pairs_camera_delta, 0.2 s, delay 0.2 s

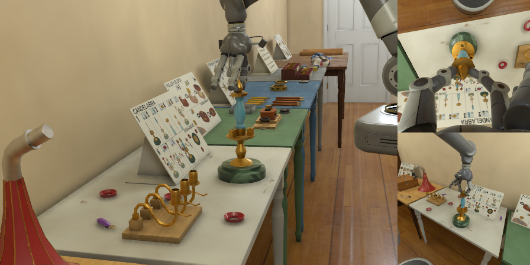R 134 -161 1693, 5 97 23, -48 23 -85, 25, tips 0 -27 176, 30 124 157, 0 21 178, -30 124 157. Base. Camera 1374, -5 -97 -24

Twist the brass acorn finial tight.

position x=+0 y=+0 z=+1 rotation rx=+0.0 ry=+0.1 rz=+0.0 grip=-19 thumb thumb_x=+0 thumb_y=+33 thumb_z=-15 index index_x=+0 index_y=-11 index_z=+9 middle middle_x=+0 middle_y=-44 middle_z=-26 ring ring_x=+0 ring_y=-11 ring_z=+9 | base forward=+0 left=+0 turn_left=+0.0
